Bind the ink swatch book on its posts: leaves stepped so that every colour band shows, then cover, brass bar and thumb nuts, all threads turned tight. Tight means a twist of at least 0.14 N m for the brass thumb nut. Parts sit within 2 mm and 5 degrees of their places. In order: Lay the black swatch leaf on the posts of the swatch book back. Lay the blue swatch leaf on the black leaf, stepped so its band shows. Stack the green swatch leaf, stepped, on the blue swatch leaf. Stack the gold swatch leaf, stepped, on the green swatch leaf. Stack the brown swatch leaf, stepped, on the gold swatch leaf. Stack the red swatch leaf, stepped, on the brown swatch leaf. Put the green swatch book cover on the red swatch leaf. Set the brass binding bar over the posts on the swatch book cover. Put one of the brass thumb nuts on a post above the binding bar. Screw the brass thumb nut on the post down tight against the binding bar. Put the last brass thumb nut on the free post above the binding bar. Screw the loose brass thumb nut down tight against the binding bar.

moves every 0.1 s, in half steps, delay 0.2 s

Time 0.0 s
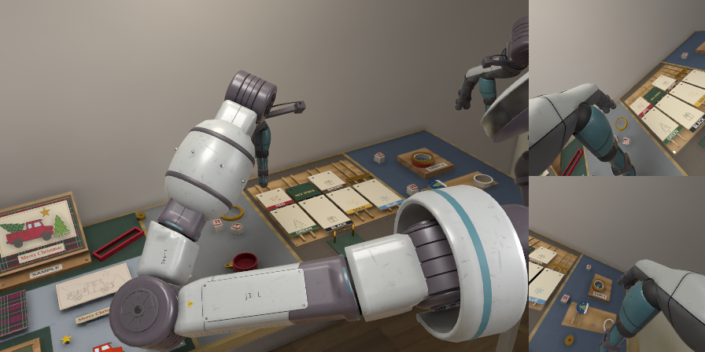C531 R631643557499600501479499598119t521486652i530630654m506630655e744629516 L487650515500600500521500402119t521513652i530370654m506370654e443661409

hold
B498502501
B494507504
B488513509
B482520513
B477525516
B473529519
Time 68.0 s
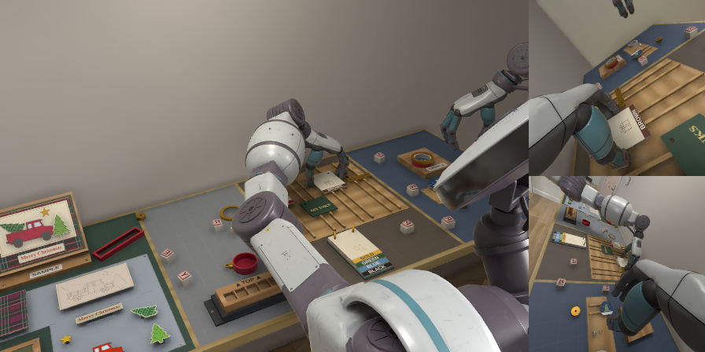C531 R628665559500600500401500516039t522528653i533588654m509588654e721635473 L535702582500600501410501457079t521493654i534392655m509393655e493659465

L500500500t500499500i500498500
hold
hold
L500498500e496492500
L500496500t500501500
Li500503500
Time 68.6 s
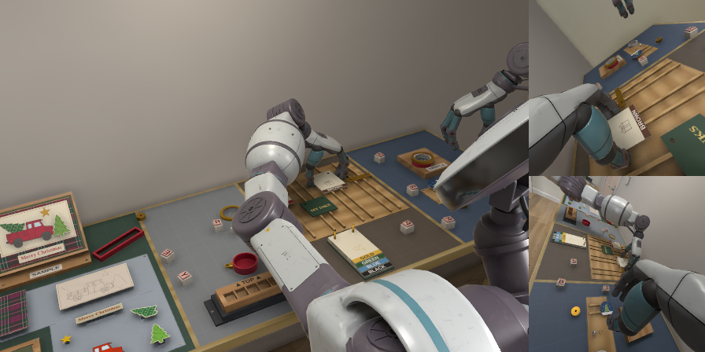C531 R628665559500600500401500516039t522528653i533588654m509588654e721635473 L535702582500600502410501457081t521494654i534391655m509393655e493659465

hold
Lt500501500
Lt500499500i500498500
hold
hold
hold
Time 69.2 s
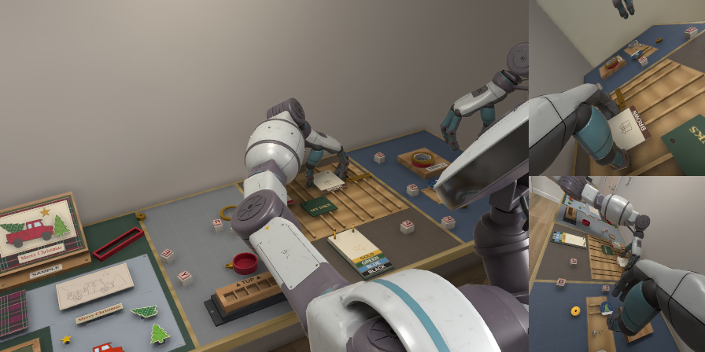C531 R629665559500600500401500516039t522528653i533588654m509588654e721635473 L535702582500600502410501457081t521495654i534393655m509394655e493658465

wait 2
L500494500
L500484500
L500468500
L501456494
L503450475
L504454449
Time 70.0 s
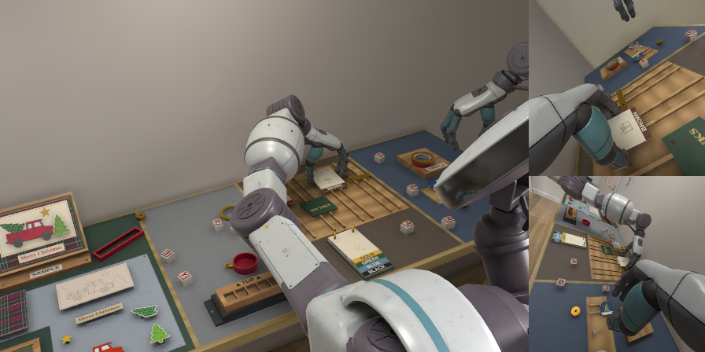C531 R628665559500600500401500516039t522528653i533588654m509588654e721635473 L535698582500600502410501457081t521494654i534391655m509394655e492656465

L506472421
L508488402498500499500e409536445
L509500394e412536442
L512502393496500498500e423534443
L512506393
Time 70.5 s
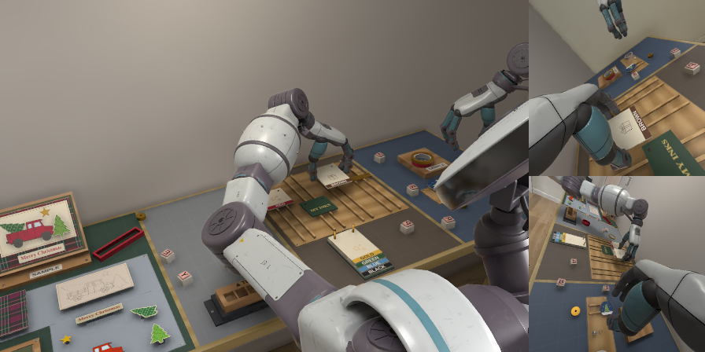C531 R628665559500600500401499516039t522528653i533588654m509588654e721635473 L536689567500600502410501457081t521494654i534391655m509394655e475661456

L511502395496498498500
L509502394
L510502392
L512502393e450514446
L511502395
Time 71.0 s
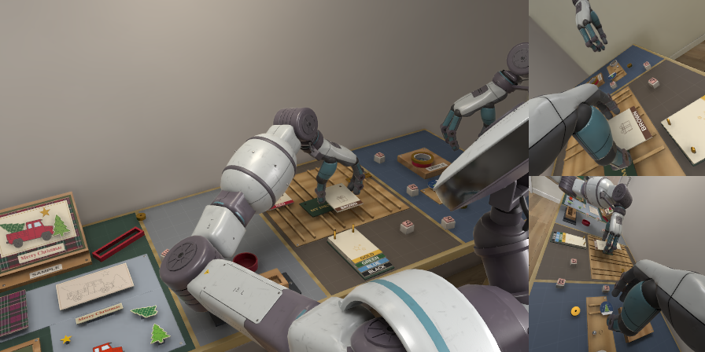C531 R629665559499600500401499516039t522528653i533588654m509588654e721635473 L539689539500600502410500456081t521494654i534391655m509394655e457669440

L509502405496500500500
L507504417
L507510437
L506516454496500498500
L503518475
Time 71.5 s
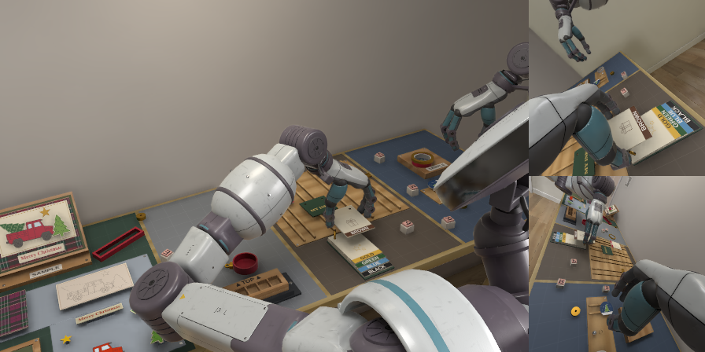C531 R629665559500600500401499516039t522528653i533588654m509588654e721635473 L542689512499600501410500455081t521494654i534391655m509394655e445673427

L502514492
L500508500
hold
hold
L500500500
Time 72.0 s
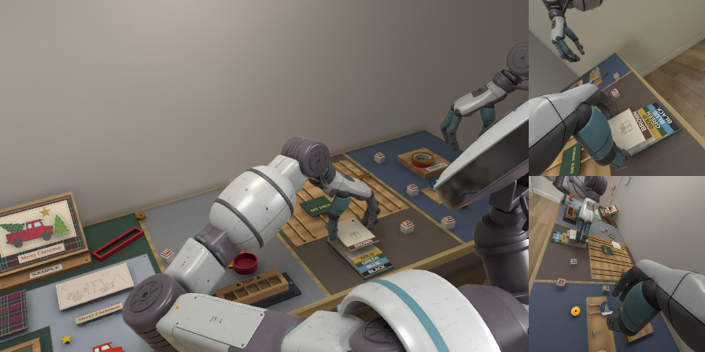C531 R629665559500600500401500516039t522528653i533588654m509588654e721635473 L543692506500600500410500455081t521494654i534391655m509394655e443675423

hold
hold
L501504503497500497500
L501508503494500493500
L501510503
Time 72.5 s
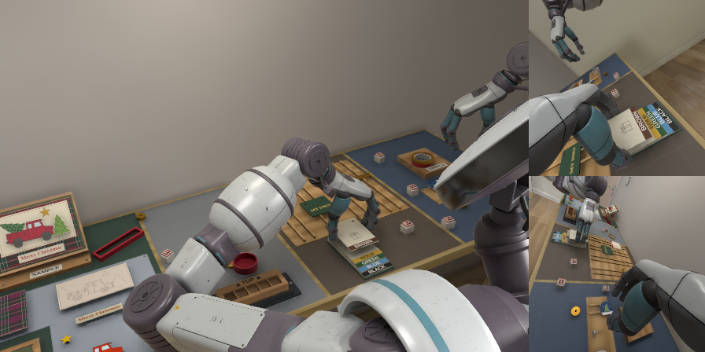C531 R629665559500600500401500516039t522528653i533588654m509588654e721635473 L543693506500600499410500456081t521494654i534391655m509394655e443675423

L502510501
L500508500
L498506499
L498504499
L501504498
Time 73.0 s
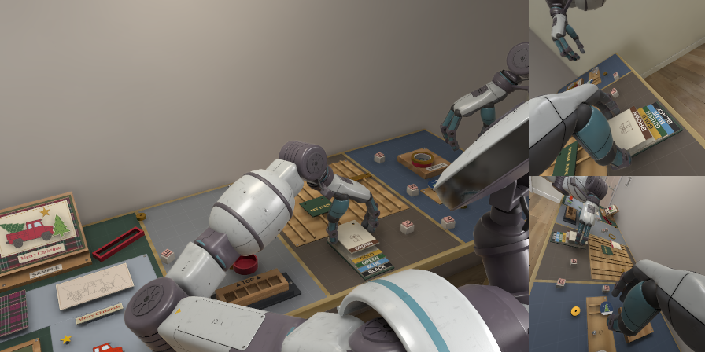C531 R629665559500600500401500516039t522528653i533588654m509588654e721635473 L543695506503600497410501455081t521494654i534391655m509394655e444677423

L501506498
L500508500
hold
hold
hold
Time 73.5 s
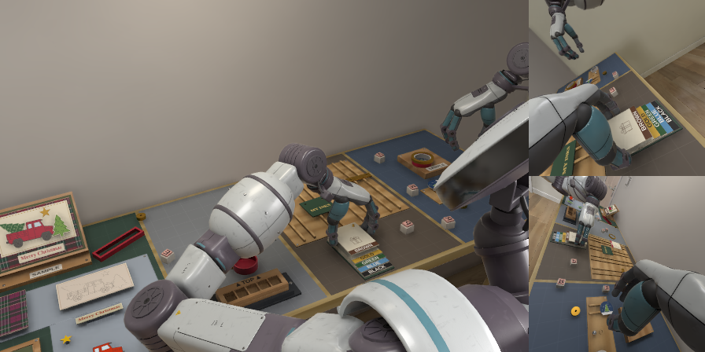C531 R629665559500600500401500516039t522528653i533588654m509588654e721635473 L543697506503600497410501455081t521494654i534391655m509394655e444678422

L499506502496500498500
L499510502495500497500e501498503
L499514502493500497500
L499514502493500497500
L500512500495500497500
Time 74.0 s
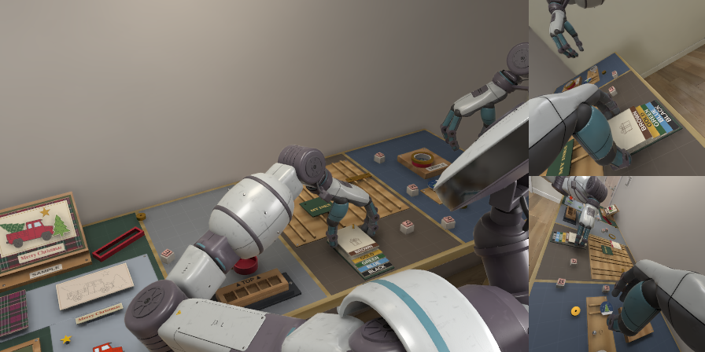C531 R629665559500600500401500516039t522528653i533588654m509588654e721635473 L543698506504600494410501456081t521494654i534391655m509394655e444678422

L500508500496500498500
L501504503496500498500
L501504503t500501500m500499500
Li500499500
Lt500502500i500498500m500498500
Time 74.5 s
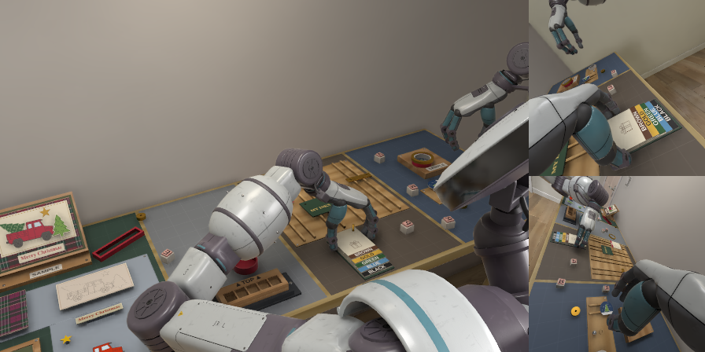C531 R629665559500600501401500516039t522528653i533588654m509588654e721635473 L543700506507599490410501456081t521494653i534391655m509394655e445680422

Lt500502500i500498500m500498500
Lt500503500i500497500m500494500
L500498500t500502500
L500490500i500498500
L500480500
L497466501
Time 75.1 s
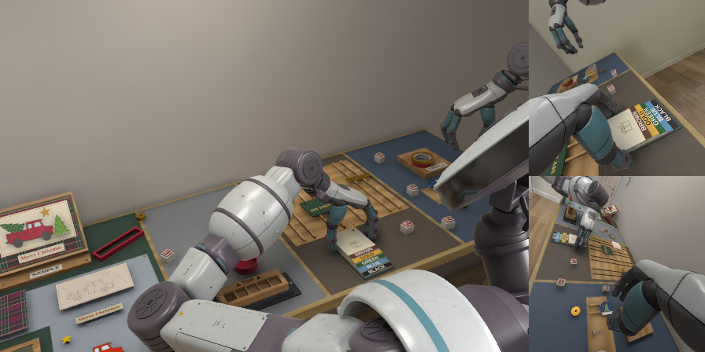C531 R629665559500600500401500516039t522528653i533588654m509588654e721635473 L543701506506599490410501456089t521497654i534388655m509388655e445680422

L492454507
L473454530
L454466552502500501500
L439482566504500502500e501474516
L432494572503502503500e504476515
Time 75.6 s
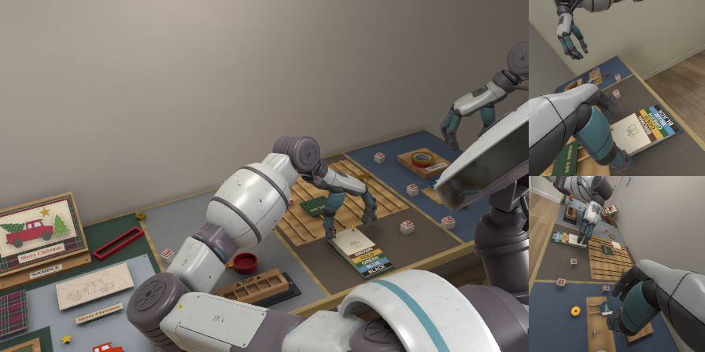C531 R629665559500600501401500516039t522528653i533588654m509588654e721635473 L541691509506599490410501456090t521498654i534387655m509387655e445675425

L431500574503502503500e509480519
L433500575505500503500
L431502574505500504500
L431498574505500504500
L433498575505500504500
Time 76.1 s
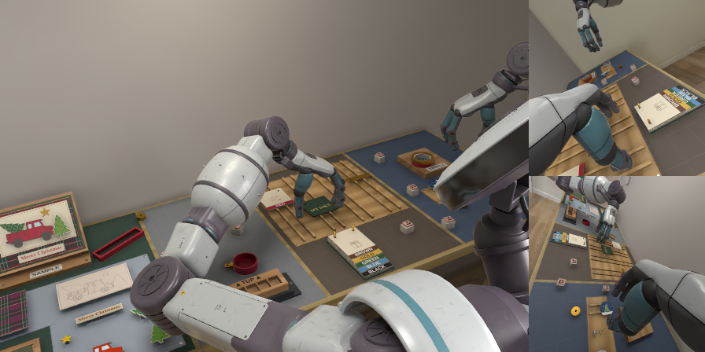C531 R629665559500600500401500516039t522528653i533588654m509588654e721635473 L523689528505600492410501457090t521498654i534387655m509387655e447670430

L433500575506500505500e521472532
L434504571e522472530
L443510562507500503500e522478530
L460524543506502505500
L478534525
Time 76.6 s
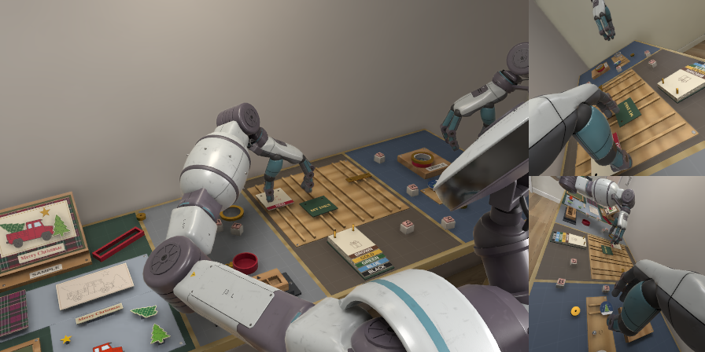C531 R629665559500600501401500516039t522528653i533588654m509588654e721635473 L504689548503600496410500457090t521498654i534387655m509387655e453664438

L491532509505500504500
L498520504
L500508500
hold
hold
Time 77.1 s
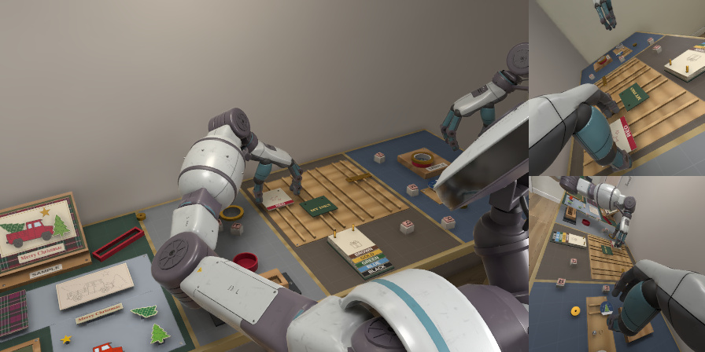C531 R628665559500600500401500516039t522528653i533588654m509588654e721635473 L498696554500600499409500458090t521498654i534387655m509387655e455665440

L500502500
hold
hold
L502504496
L503510495503500499500
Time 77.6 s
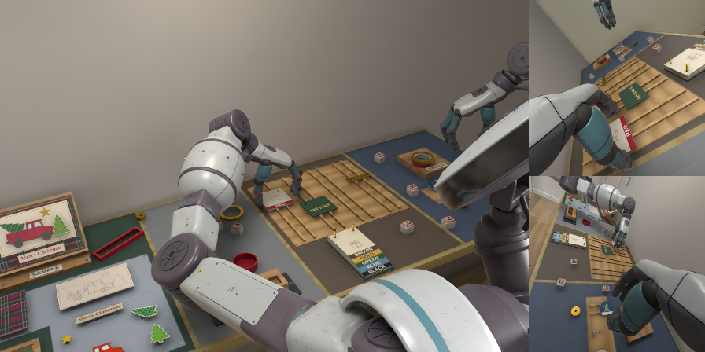C531 R628665559500600500401500516039t522528653i533588654m509588654e721635473 L498697554500600500409500458090t521498654i534387655m509387655e455665440

L502522496
L500528500
L501524503501500498500
L499512502m500502500
L500504500t500497500i500503500m500505500
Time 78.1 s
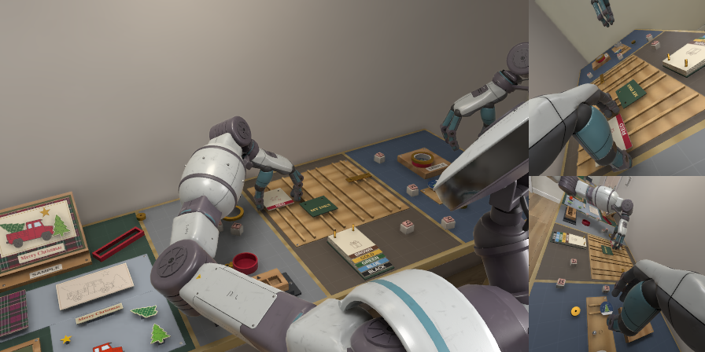C531 R628665559500600500401500516039t522528653i533588654m509588654e721635473 L498701554500600501409501458090t521498654i534387655m509387655e455668439

L500502500
Lt501497500m500505500
Lt500497500i500503500m500504500
Lt500497500
Lt500496500i500503500
